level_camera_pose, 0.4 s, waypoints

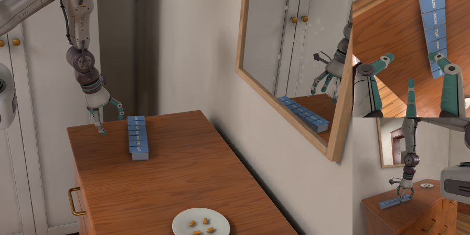R -192 732 1310, 26 95 16, 77 -11 -63, 72, tips 0 -43 123, 37 21 125, -38 22 123. Camera 1727, 1 48 88, 100 -3 0
R452683578526595516577489437072t500500500i500500500m500500500

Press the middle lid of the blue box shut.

R444679577525595516577491437073t500499501i501501499
